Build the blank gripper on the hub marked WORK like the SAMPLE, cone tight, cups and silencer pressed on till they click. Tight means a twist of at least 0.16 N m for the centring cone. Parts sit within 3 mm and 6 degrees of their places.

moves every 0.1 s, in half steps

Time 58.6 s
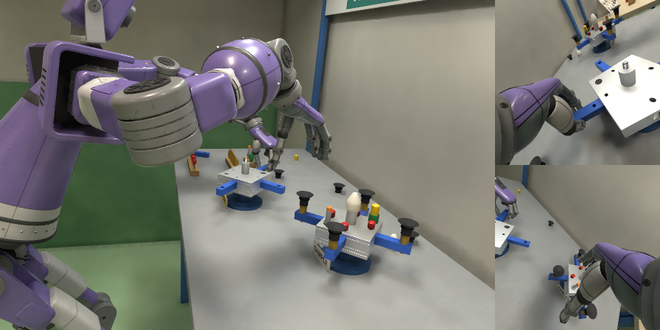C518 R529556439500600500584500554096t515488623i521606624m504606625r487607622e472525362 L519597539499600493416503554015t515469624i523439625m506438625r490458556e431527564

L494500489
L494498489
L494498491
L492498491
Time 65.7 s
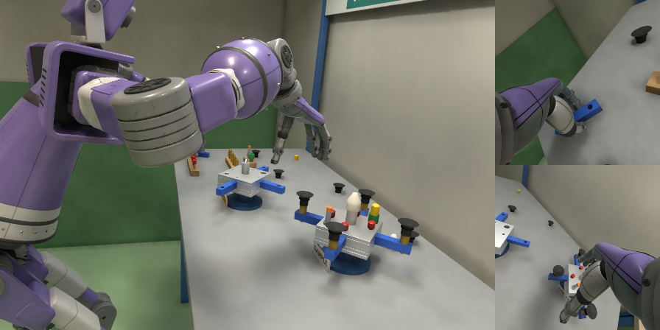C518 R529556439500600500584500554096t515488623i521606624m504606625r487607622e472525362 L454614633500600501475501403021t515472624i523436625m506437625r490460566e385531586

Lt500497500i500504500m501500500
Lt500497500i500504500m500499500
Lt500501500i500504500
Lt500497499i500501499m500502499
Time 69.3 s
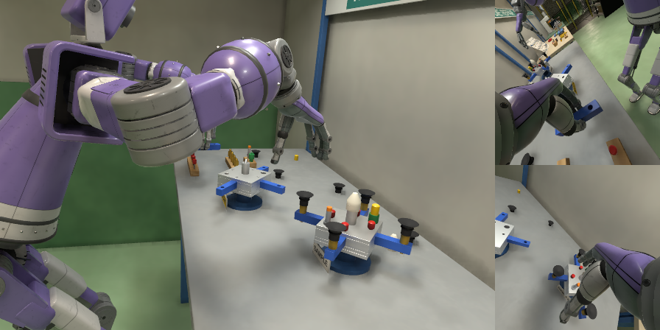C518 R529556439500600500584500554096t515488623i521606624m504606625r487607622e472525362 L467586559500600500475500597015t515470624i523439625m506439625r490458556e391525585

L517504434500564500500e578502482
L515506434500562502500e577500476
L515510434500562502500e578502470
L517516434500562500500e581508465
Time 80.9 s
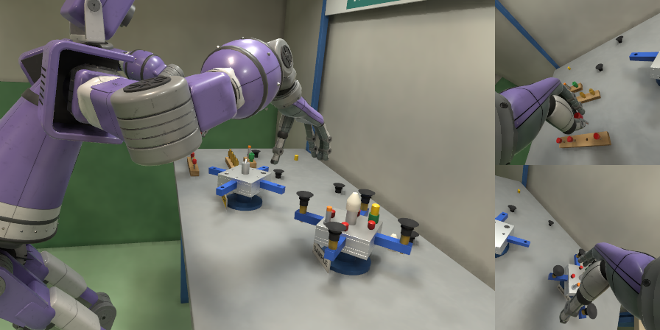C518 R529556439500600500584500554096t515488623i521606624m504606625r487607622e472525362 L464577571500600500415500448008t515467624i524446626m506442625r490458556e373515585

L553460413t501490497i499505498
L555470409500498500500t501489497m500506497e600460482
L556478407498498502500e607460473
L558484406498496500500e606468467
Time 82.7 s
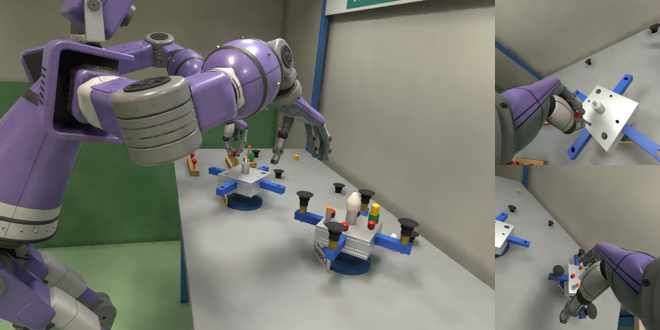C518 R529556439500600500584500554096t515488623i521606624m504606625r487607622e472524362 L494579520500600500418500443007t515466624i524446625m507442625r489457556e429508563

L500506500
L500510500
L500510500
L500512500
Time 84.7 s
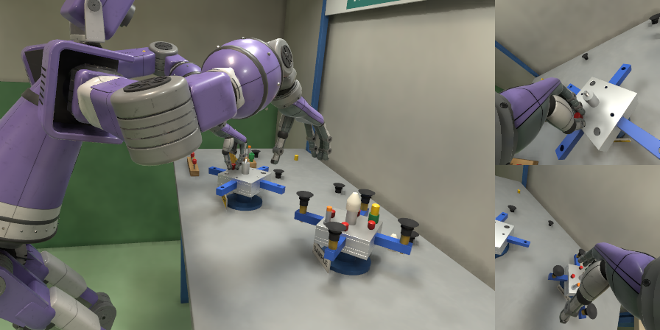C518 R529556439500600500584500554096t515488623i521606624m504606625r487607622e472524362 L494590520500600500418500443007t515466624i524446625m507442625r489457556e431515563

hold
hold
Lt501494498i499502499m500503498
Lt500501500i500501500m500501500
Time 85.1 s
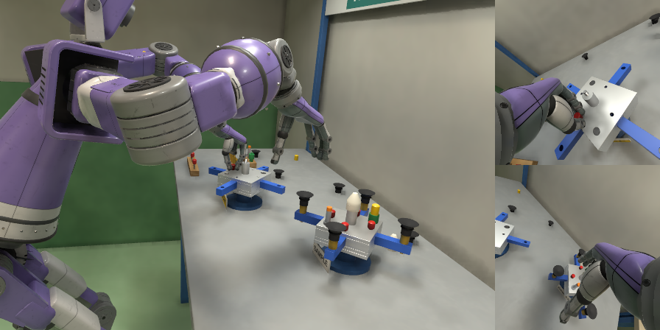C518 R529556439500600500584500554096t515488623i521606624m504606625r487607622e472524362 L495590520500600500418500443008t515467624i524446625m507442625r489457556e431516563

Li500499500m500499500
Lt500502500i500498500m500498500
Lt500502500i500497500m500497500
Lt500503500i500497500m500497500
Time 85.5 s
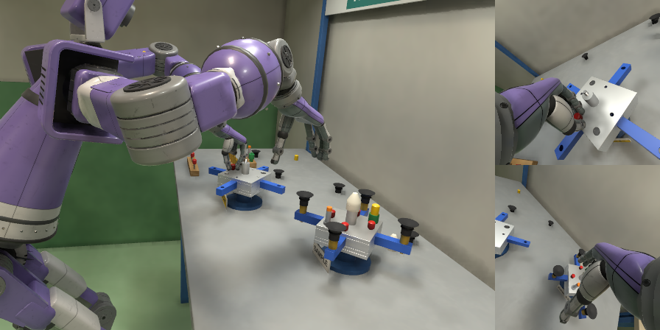C518 R529556439500600500584500554096t515488623i521606624m504606625r487607622e472524362 L495590520500600500418500443012t515469624i524444625m507439625r489457556e431516563

Lt500509500i500486500m500491500r500501504
Lt500513500i500482500m500488500r501502506
Lt500513500i500483499m500488500r501502507
Lt500509500i499489499m499492500r500501505
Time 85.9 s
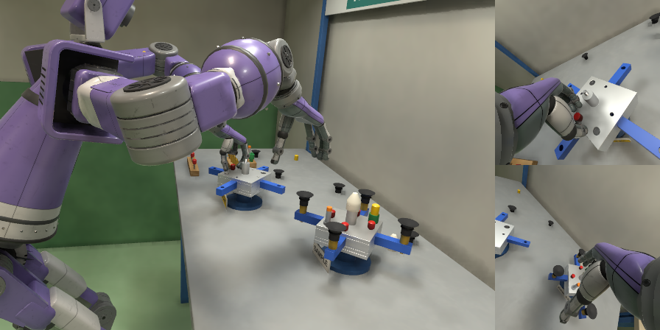C518 R529556439500600500584500554096t515488623i521606624m504606625r487607622e472525362 L494590520500600500418500443040t515481624i524426625m507427625r490459563e431516563

L500496500i500497500r500501504
L500486500t500496500i500501501m500502500e499482496
L498472502t500493500i500503501e496478499
L497462505500502500500t500494500i500504500m500504500e487476506
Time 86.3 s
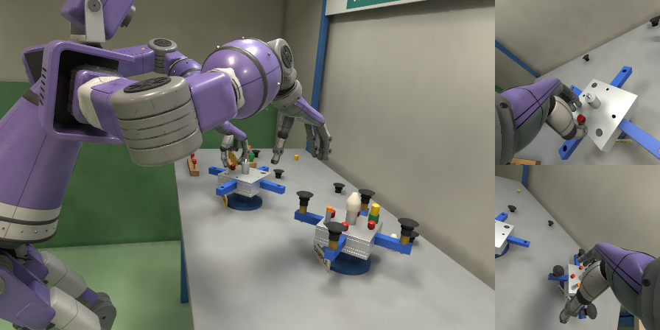C518 R529556439500600500584500554096t515488623i521606624m504606625r487607622e472525362 L494587520500600500418500443037t515479624i523426625m506428625r490460566e431513563

L485462519500508500500i500505500e467476522
L473468541500518500500t500498500i500501500m500501500
L458484560500528502500t500500501i500501500
L450492574500534500500t500499500i500501500m500501500
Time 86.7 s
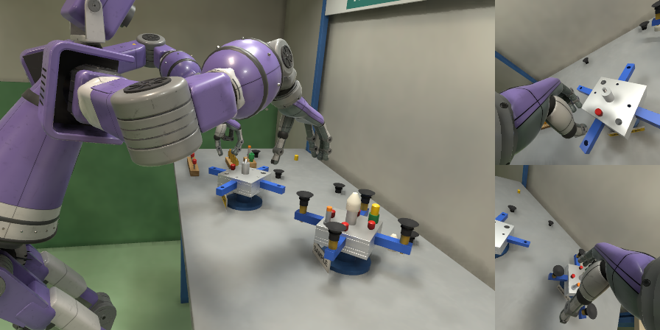C518 R529556439500600500584500554096t515488623i521606624m504606625r487607622e472525362 L488581530500600500410500456033t515477625i523428625m506429625r490460566e420509571

L445502579500536500500t501494499i500504500m500503500r500499498e385508563
L445508579500536500500t500499500i500501500m500501500r500499500e383510551
L445514581500536500500t500502500m500499500r500500501e380510542
L443520581500536500500
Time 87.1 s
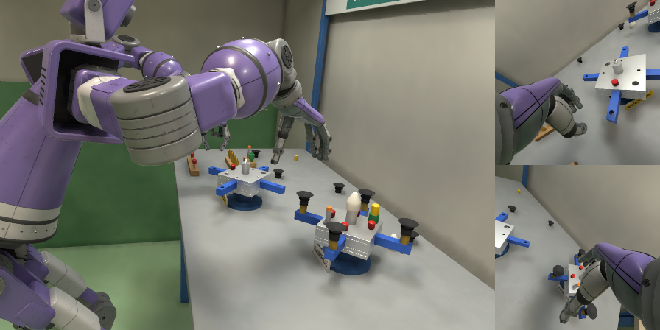C518 R529556439500600500584500554096t515488623i521606624m504606625r487607622e472525362 L477582545500600500402500479030t515475624i523430625m506430625r490460566e395511583

L445522579500536502500
L445526581500538502500
L445534581500538500500e410536506
L447540579500536500500e425546499
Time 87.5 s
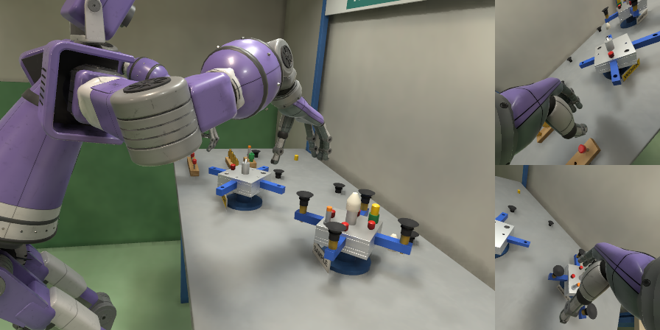C518 R529556439500600500584500554096t515488623i521606624m504606625r487607622e472525362 L464589564500600500400500509033t515477624i523430625m506429625r490460566e373517586

L453546567500530500500e443544498
L464550551500524500500
L479550530502516500500
L492546512
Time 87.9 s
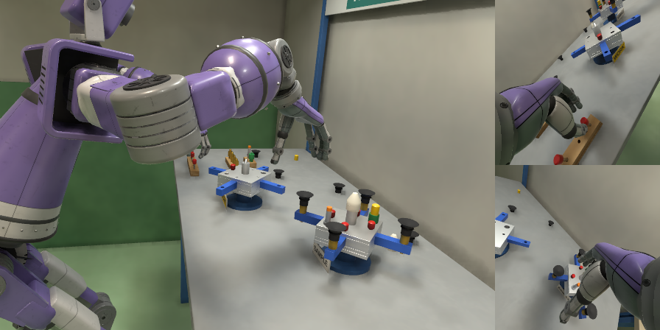C518 R529556439500600500584500554096t515488623i521606624m504606625r487607622e472524362 L458599573501600500403501524033t515477624i523430625m506429625r490460566e365525586

L498538502
L500528500500500502500
L500518500
hold
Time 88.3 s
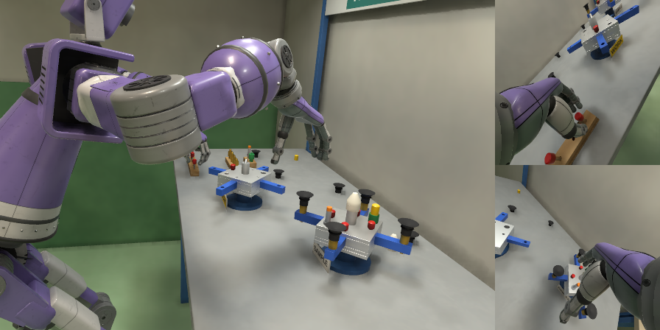C518 R529556439500600500584500554096t515488623i521606624m504606625r487607622e472524362 L458604574500600500403500524033t515477624i523430625m506429625r490460566e367526586

hold
hold
Lt500495500i500504500m500504500
hold
Li500504500m500504500
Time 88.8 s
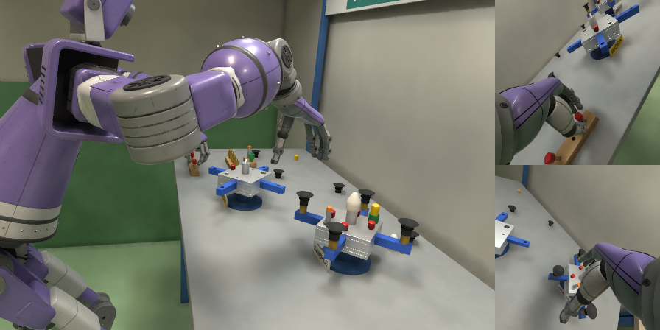C518 R529556439500600500584500554096t515488623i521606624m504606625r487607622e472524362 L458605574500600500403500524026t515474624i523433625m506432625r490460566e367526586

Lt500496500i500504500m500504500
Li500504500m500504500
Lt500497500i500504500m500504500
Lt500497500i500505500m500504500
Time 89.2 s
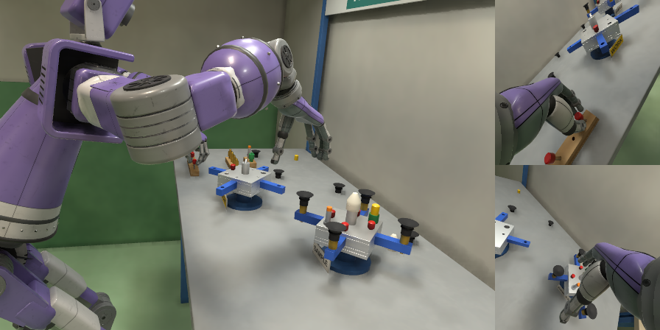C518 R529556439500600500584500554096t515488623i521606624m504606625r487607622e472524362 L458605574500600500403500524018t515470624i523438625m506437625r490460566e367526586

Lt500496500i500505500m500504500
Lt500496500i500505500m500504500
Lt500496500i500505500m500504500
Lt499500500i500501500m501500500
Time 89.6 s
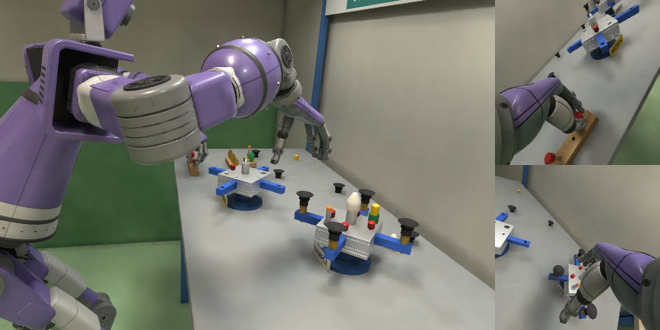C518 R529556439500600500584500554096t515488623i521606624m504606625r487607622e472524362 L458605574500600500403500524010t515467625i524443626m506441626r490460566e367526586

Lt500495498i500502499m500501499r500500499
L500496500t501490497i499503498m500503498r500500497
L500486500t502488497i499505498m499505498
L502466498t501490497r500500497
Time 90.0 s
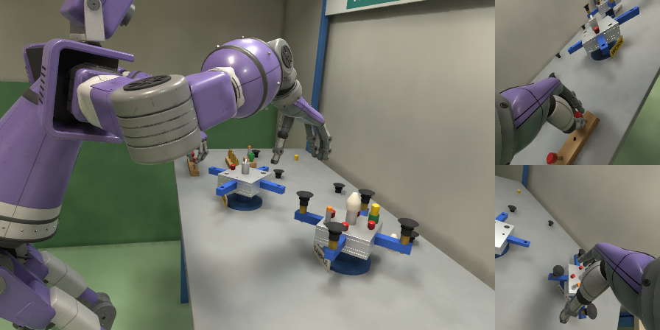C518 R529556439500600500584500554096t515488623i521606624m504606625r487607622e472524362 L457602574500600500403500524008t515465624i524443625m506441625r490460563e367526586

L503446495t501490497i499506498m500506498r500500497
L513432479500504500500r500500497e500476500
L525426457500506500500r500500497e516470501
L537428436500510500500e535468502
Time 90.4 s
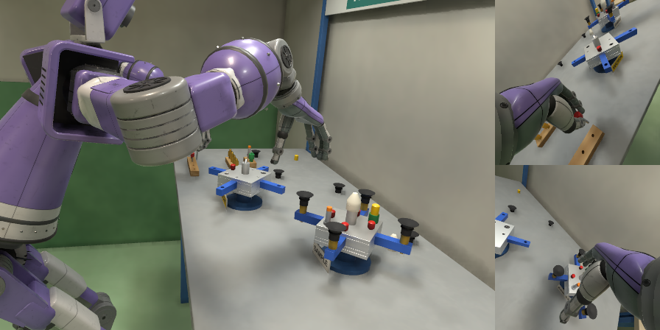C518 R529556439500600500584500554096t515488623i521606624m504606625r487607622e472525362 L461588567500600500404500527008t515465624i524444625m506441625r490460560e366522586

L545436423500512500500r500499497e551466501
L550448414500512500500e569464498
L551458410500512500500
L554464405498512500500r500499499
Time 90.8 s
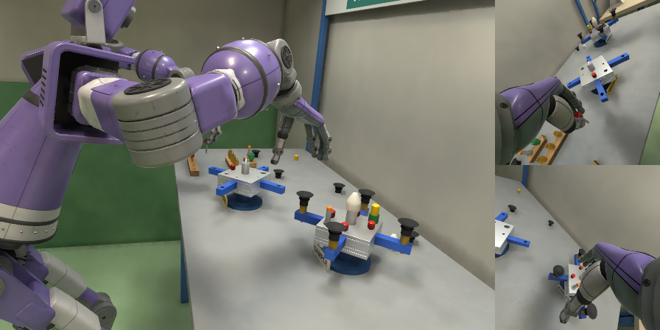C518 R529556439500600500584500554096t515488623i521606624m504606625r487607622e472525362 L472577549500600501406500535008t515465624i524444625m506441625r490459557e380515585

L554468407498512500500
L555476409500512500500e589470478
L556478405500514498500i499505499m499506497r500499499e590470472
L556482403500514498500e591476465
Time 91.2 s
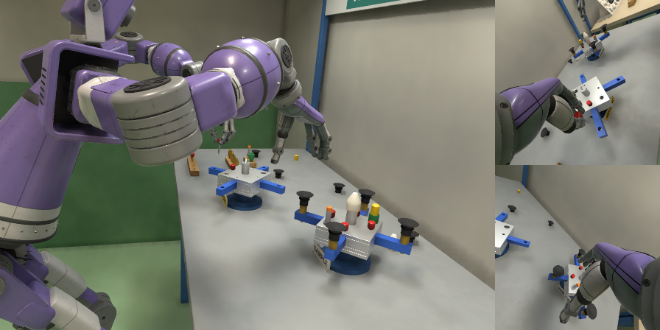C518 R529556439500600500584500554096t515488623i521606624m504606625r487607622e472525362 L484572529500600500410500544007t515465624i524444625m506441625r490457556e399508581

L554490405500514498500e590484459
L552496407500512498500e586490456
L550504414498512498500e579502455
L540516428498510498500e566508460
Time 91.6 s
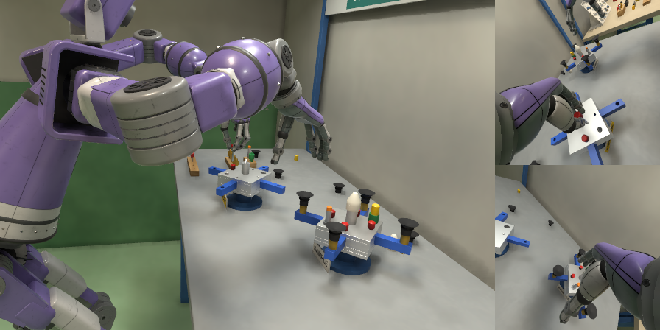C518 R529556439500600500584500554096t515488623i521606624m504606625r487607622e472525362 L493572511500600500414500551007t515465624i524444626m506441625r490457556e418506572

L528528450500506500500
L515532473500504500500
L506530491
L502520500
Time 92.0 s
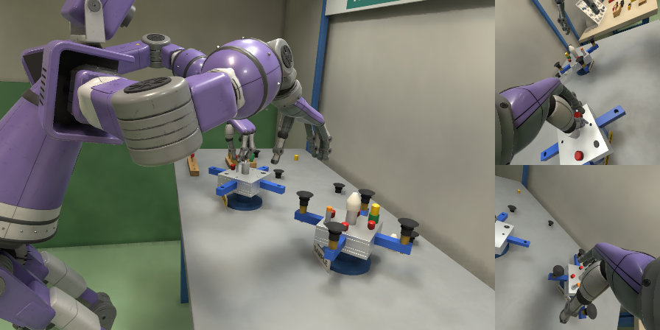C518 R529556439500600500584500554096t515488623i521606624m504606625r487607622e472525362 L497578504500600500416500554007t515465624i524444626m505441625r490457556e425509567

L500510500500500498500
L500502500
hold
hold
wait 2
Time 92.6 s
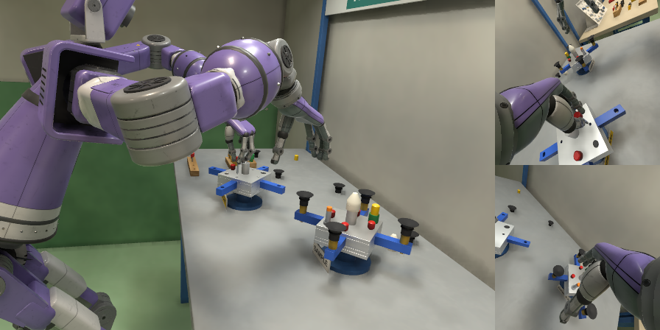C518 R529556439500600500584500554096t515488623i521606624m504606625r487607622e472525362 L498579504501600500416501554007t515465624i524444626m505441625r490457556e425510567

L498500502498500498500
L496504503494500499500
L498508502
L500510500
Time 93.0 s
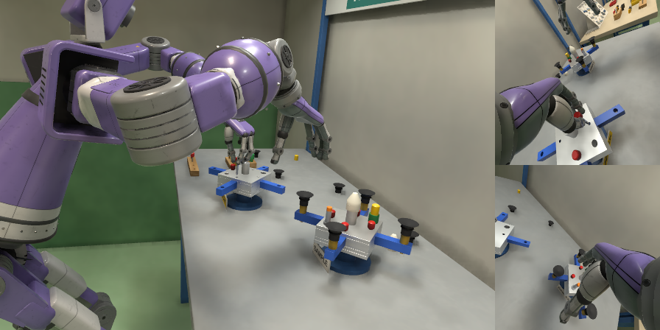C518 R529556439500600500584500554096t515488623i521606624m504606625r487607622e472525362 L497580505501600497416503554007t515465624i524444626m505441625r490457556e424511569

L500510500
L500510498
L500510500
L500510500
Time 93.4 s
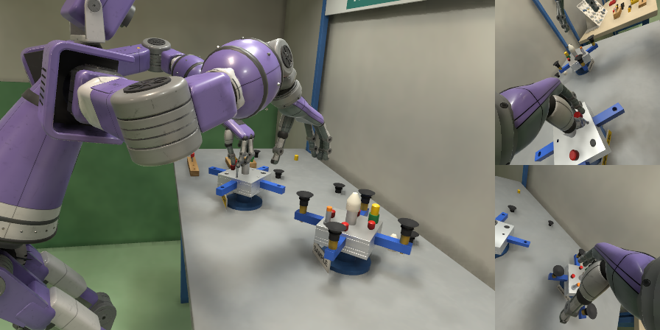C518 R529556439500600500584500554096t515488623i521606624m504606625r487607622e472525362 L497582505501600497416502554007t515465624i524444626m505441625r490457556e425513569

L500510500
L500512500
L500512500
L500510500
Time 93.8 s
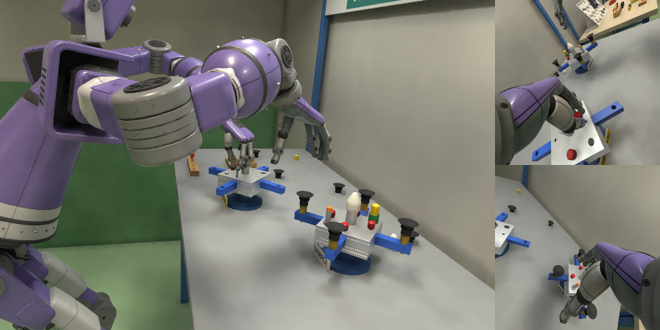C518 R529556439500600500584500554096t515488623i521606624m504606625r487607622e472525362 L497584504501600497416502554007t515465624i524444626m505441625r490457556e425514569

L500510500
L500510500i498505498
L500510500
L500512500
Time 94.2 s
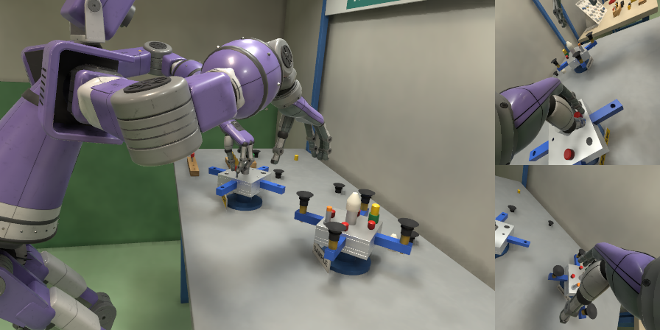C518 R529556439500600500584500554096t515488623i521606624m504606625r487607622e472525362 L497587504501600497416503554007t515465624i523444625m505441625r490457556e425515569

L500512500e504502497
L500510500e504502497
L500508500e504502497
L500512500
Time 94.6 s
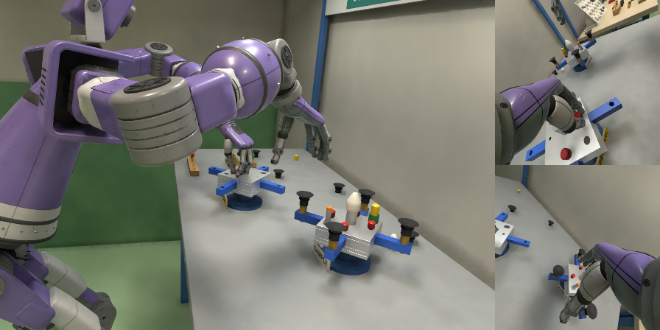C518 R529556439500600500584500554096t515488623i521606624m504606625r487607622e472525362 L497589504501600497416502554007t515465624i523444625m505441625r490457556e426516568

L500510500
L500510502
hold
L500500500
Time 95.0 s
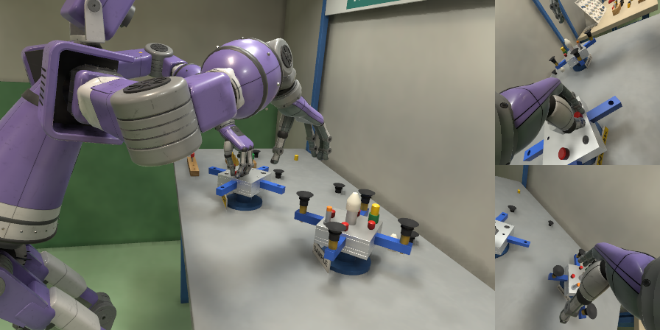C518 R529556439500600500584500554096t515488623i521606624m504606625r487607622e472525362 L497590504501600497416503554007t515465624i523444625m505441625r490457556e426517568

hold
hold
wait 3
Lt501492497
Lt500496499i500502499m500502499
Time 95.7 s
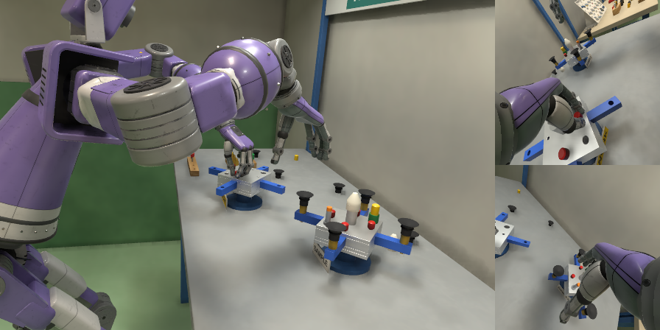C518 R529556439500600500584500554096t515488623i521606624m504606625r487607622e472525362 L497590504501600497416502554007t515465624i523444625m505442625r490457556e426517568

L500500502t500501500i500499500m500499500
hold
Lt500502500i500498500m500498500
Lt500502500i500498500m500498500
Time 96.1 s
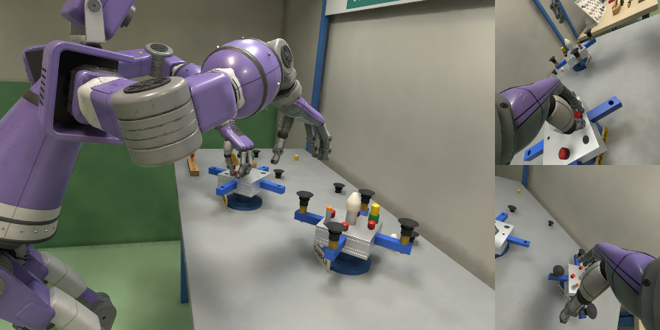C518 R529556439500600500584500554096t515488623i521606624m504606625r487607622e472525362 L497590504501600497416502554011t515467624i524442626m505440625r490457556e426517568

Lt500504500i500496500m500496500
Lt500511500i500488500m500491500r500502504
Lt500513500r500503506
Lt500511500i500493500m501495500r500502507
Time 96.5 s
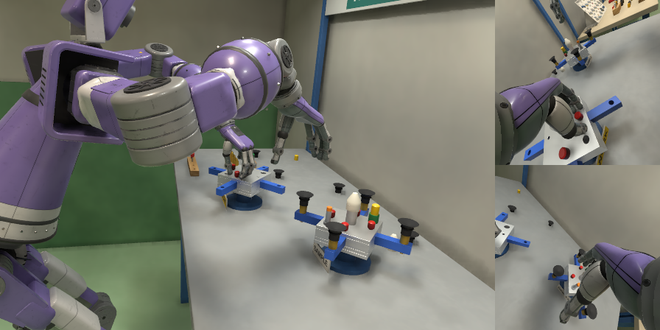C518 R529556439500600500584500554096t515488623i521606624m504606625r487607622e472525362 L497590505501600497416502554033t515478624i524431625m505431625r490460561e426517568

Lt500507500r500500506
Lt500501500r500500504
Lt500498500
L500494500t500497500r500500501
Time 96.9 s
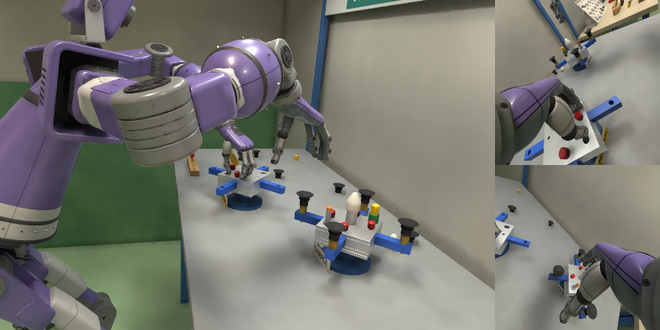C518 R529556439500600500584500554096t515488623i521606624m504606625r487607622e472525362 L497590505501600497416502554036t515480624i524430626m506430625r490460565e426517568

L498484500t499497500
L498464502t500497500
L497444507
L488432524500498500500
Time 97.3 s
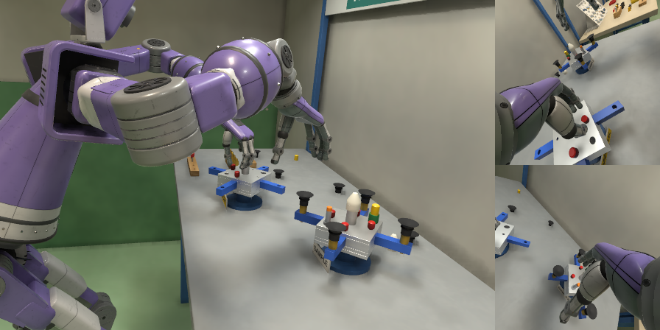C518 R529556439500600500584500554096t515488623i521606624m504606625r487607622e472525362 L497581506501600497416503554032t515477624i524430626m506430625r490460566e424513569

L478432547
L470440568500496500500e435474534
L460454584500496500500e424484538
L456472593500494502500e416502542
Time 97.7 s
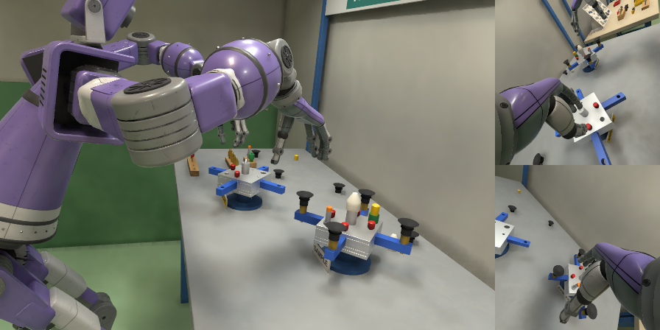C518 R529556439500600500584500554096t515488623i521606624m504606625r487607622e472525362 L489570521502600497414503552032t515477624i524430626m506430625r490460566e410508576

L455484598500494502500e415512538
L457496599500496502500e420516531
L455502600502496502500
L455506598502494502500
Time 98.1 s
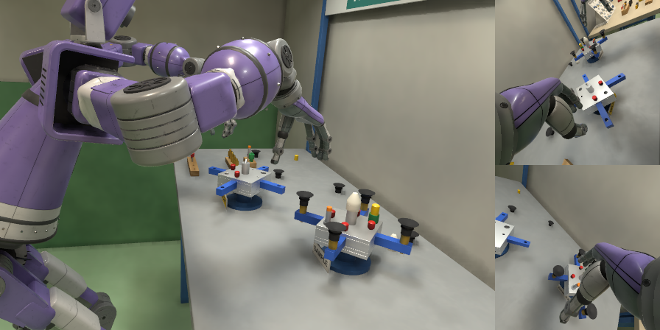C518 R529556439500600500584500554096t515488623i521606624m504606625r487607622e472525362 L480569542501600498412502548032t515477624i524430626m506430625r490460566e393512583

L455510598500494502500
L455516600500494502500e431522510
L455520600502494500500
L457522597502494500500
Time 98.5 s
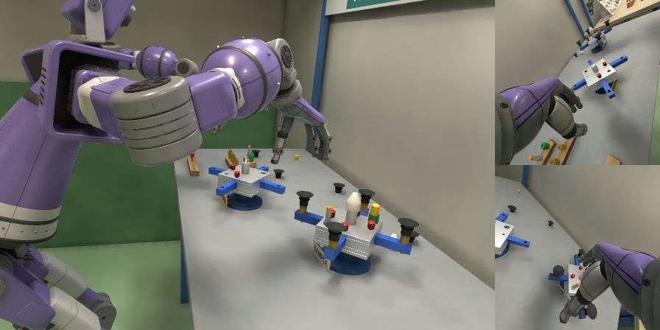C518 R529556439500600500584500554096t515488623i521606624m504606625r487607622e472525362 L470572563502600498410502544032t515477624i524430626m506430625r490460566e377517586

L456526595
L458530595502496502500
L458534593502494502500e463514498
L458540593500494502500
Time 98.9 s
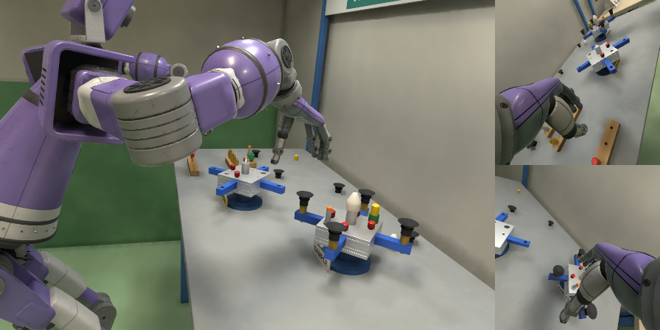C518 R529556439500600500584500554096t515488623i521606624m504606625r487607622e472525362 L462578581501600499409501542032t515477624i524430626m506430625r490460566e368522586

L459542591500494502500
L459550589502494502500
L463556586
L470562568502496500500
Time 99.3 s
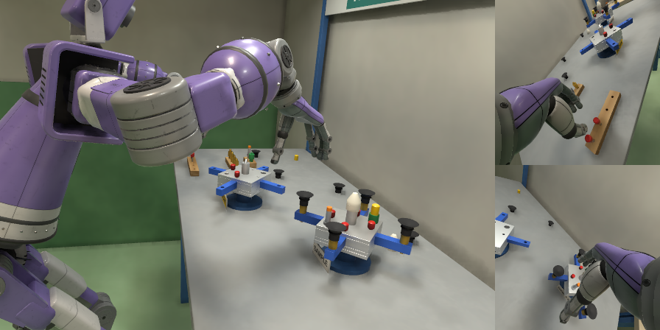C518 R529556439500600500584500554096t515488623i521606624m504606625r487607622e472525362 L453590602500600499408501538032t515477624i524430626m506430625r490460566e365527586

L476568549
L487562529e513514502
L496550511
L500536502
